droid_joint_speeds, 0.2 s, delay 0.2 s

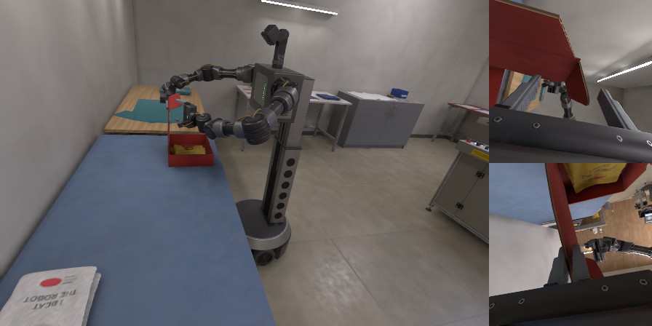R joints 83 38 -103 63 -18 60 -122, 656 -183 244, 0 94 -34, -100 -1 -1, 8. L joints 71 52 -96 111 17 -1 -20, 603 122 321, 56 -83 2, -3 0 100, 92. Torso joints 789. Base. Camera 622 1415 714, -27 -84 -46, -96 24 12

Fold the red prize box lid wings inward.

[0.03, -0.01, -0.04, -0.04, 0.00, 0.05, -0.04, 0.92, 0.07, 0.17, -0.04, -0.11, -0.10, 0.41, -0.39, 0.32, 0.000, 0.000, 0.000, 0.00]
